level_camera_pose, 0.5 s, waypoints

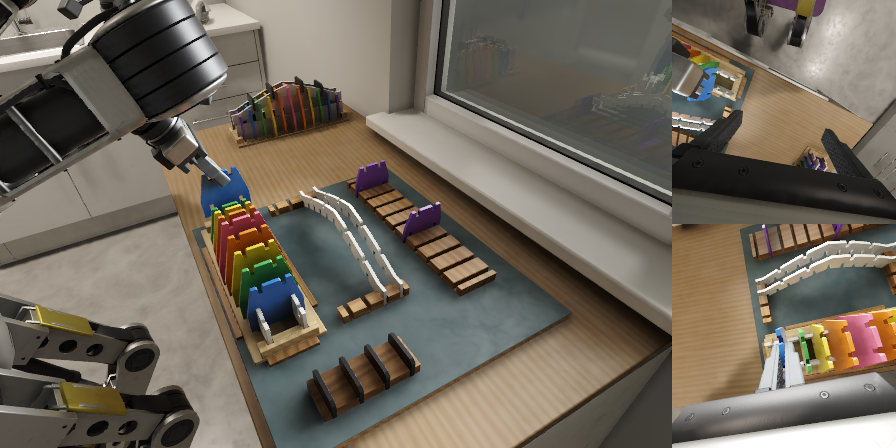R -227 371 627, 44 87 23, 46 0 -89, 5. L -371 235 774, 0 100 0, -64 0 77, 110. Base. Camera 528, -3 61 79, 100 5 0
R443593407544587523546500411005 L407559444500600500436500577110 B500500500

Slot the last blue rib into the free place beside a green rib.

R443596407545586523546500411000
